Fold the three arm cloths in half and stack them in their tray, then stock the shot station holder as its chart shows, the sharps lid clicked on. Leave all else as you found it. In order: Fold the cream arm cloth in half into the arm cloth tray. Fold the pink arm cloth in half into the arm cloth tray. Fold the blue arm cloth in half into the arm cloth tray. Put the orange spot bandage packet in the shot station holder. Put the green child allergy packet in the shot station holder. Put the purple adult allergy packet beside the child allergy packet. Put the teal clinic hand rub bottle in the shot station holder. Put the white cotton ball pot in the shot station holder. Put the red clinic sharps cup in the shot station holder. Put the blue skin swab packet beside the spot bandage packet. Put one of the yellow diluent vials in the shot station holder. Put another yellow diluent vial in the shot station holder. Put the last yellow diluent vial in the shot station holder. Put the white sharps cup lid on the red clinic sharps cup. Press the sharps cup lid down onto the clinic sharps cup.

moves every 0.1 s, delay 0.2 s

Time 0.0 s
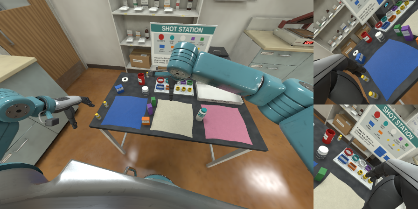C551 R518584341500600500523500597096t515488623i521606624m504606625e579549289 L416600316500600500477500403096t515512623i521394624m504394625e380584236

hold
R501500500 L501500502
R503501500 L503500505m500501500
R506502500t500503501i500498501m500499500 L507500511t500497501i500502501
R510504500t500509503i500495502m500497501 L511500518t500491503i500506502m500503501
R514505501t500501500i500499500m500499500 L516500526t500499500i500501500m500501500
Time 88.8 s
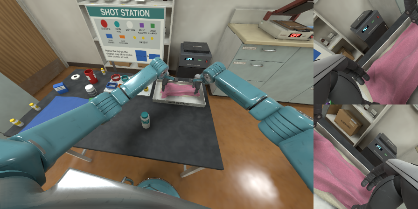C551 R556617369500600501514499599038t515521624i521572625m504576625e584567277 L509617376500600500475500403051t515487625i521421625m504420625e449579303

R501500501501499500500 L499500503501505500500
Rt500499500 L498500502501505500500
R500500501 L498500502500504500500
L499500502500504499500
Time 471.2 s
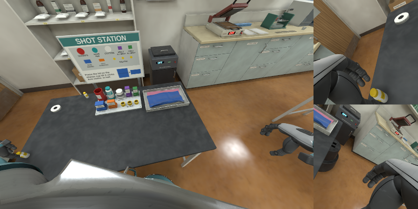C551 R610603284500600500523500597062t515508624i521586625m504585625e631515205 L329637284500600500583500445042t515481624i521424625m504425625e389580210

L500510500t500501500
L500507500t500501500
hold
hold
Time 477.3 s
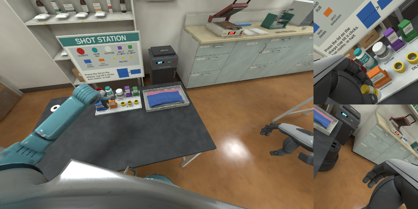C551 R610603284500600500523500597062t515508624i521586625m504585625e631515205 L428624350499600501534501406015t516469624i521439625m503440625e395593268

L535500523501507500500
L536500522501506500500
L535500522500506500500
L534500523500507500500
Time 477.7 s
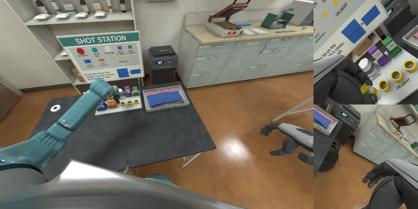C551 R610603284500600500523500597062t515508624i521586625m504585625e631515205 L443624360499600502525502403015t516469624i521439625m503440625e406596279

L533501522501507500500
L528505518501505499500
L522510514500504499500
L514513509
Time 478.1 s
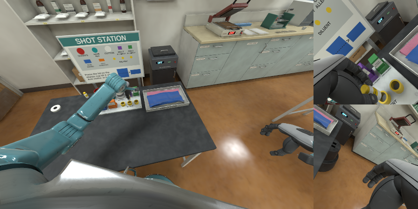C551 R610603284500600500523500597062t515508624i521586625m504585625e631515205 L455624368499600501517502401015t516469624i521439625m503440625e417595288

L509515506501502500500
L505515503
L502515501
L500512500t499492498i500504499
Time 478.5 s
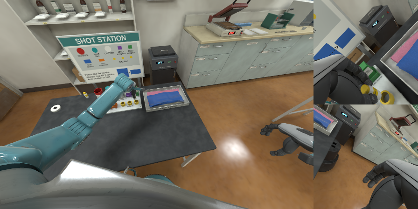C551 R610603284500600500523500597062t515508624i521586625m504585625e631515205 L464629373499600501512502401015t516469624i521439625m503440625e423596291

L499508500
hold
hold
hold
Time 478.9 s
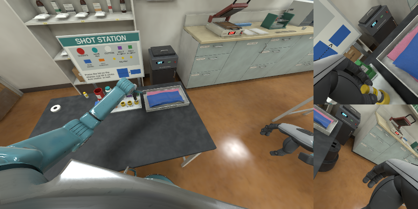C551 R610603284500600500523500597062t515508624i521586625m504585625e631515205 L465634374499600502512502401015t515469624i521439625m503440625e424597290

L500501499
L501502499
L501502499
L501502500
L500502500
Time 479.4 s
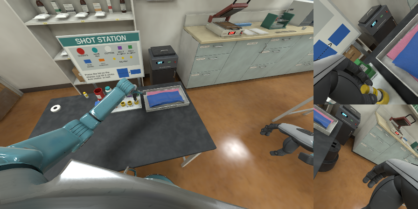C551 R610603284500600500523500597062t515508624i521586625m504585625e631515205 L465635374499600502512502401015t515469624i521439625m503440625e424597289

L500502500
L500503500e498498501
L500503500
L499502500
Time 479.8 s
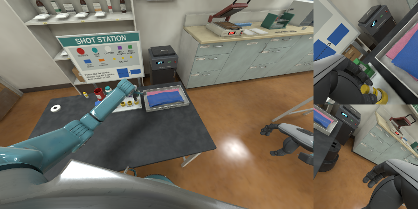C551 R610603284500600500523500597062t515508624i521586625m504585625e631515205 L465636373499600502512502401015t515469624i521439625m503440625e424597289

L500502500
L500502500
L500502500
L500503500
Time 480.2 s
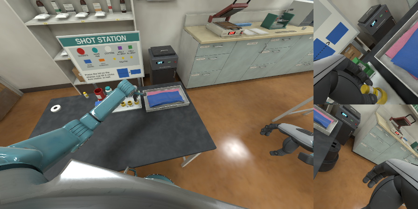C551 R610603285500600500523500597062t515508624i521586625m504585625e631515205 L465637373499600502512502401015t515469624i521439625m503440625e424597289

L500504500
L500505500
L500505500
L500505500
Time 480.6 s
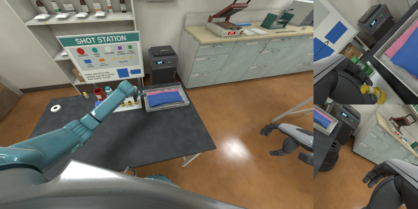C551 R610603285500600500523500597062t515508624i521586625m504585625e631515205 L465639374500600502512502401015t515469624i521439625m503440625e424597289

L500504500
hold
L500502500
L500502500
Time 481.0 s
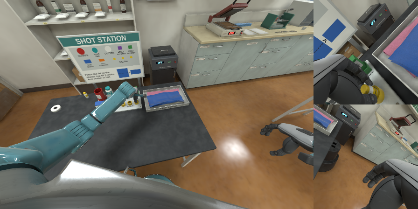C551 R610603285500600500523500597062t515508624i521586625m504585625e631515205 L465641373499600502512502401015t515469624i521439625m503440625e424598289

L500503500
hold
L500500500
hold
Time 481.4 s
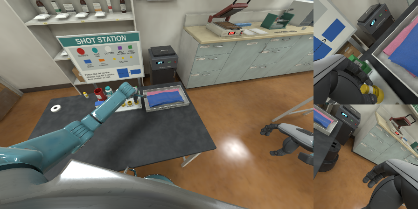C551 R610603285500600500523500597062t515508624i521586625m504585625e631515205 L465641374500600503512503401015t515469624i521439625m503440625e424598289

hold
Lt501493498
hold
hold
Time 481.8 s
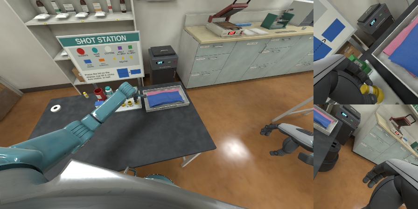C551 R610603284500600500523500597062t515508624i521586625m504585625e631515205 L465641374499600502512502401015t515469624i521439625m503440625e425598289

Lt501494499m501504499
Lt500497500i500501500m500502500
Lt500501500i500499500m500499500
hold
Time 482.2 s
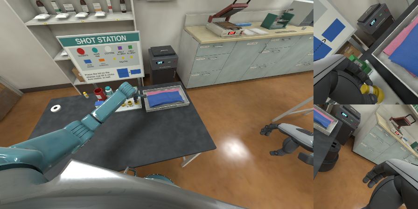C551 R610603285500600500523500597062t515508624i521586625m504585625e631515205 L465641374499600502512502401015t515470624i521439625m504440625e425598289

Lt500502500i500498500m500498500
Lt500502500i500497500m500498500
Lt500504500i500495500m500495500
Lt500505500i500494500m500492500
